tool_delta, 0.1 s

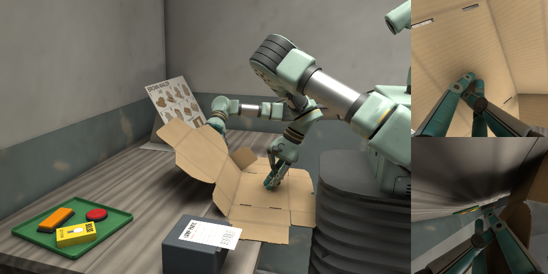R 2 395 1143, -29 49 -82, 48 -67 -57, 30, tips 0 34 130, 12 12 156, -16 8 156. L 194 436 975, -43 90 2, -90 -43 9, 24, tips 0 -33 130, 12 -12 154, -9 -5 154. Base. Camera 1286, 0 29 96, 100 0 0

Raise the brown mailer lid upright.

R508545490497514473501t500500500i500500500m501500500 L501496512500500500524t500500500i522474502m495496501 B500500500
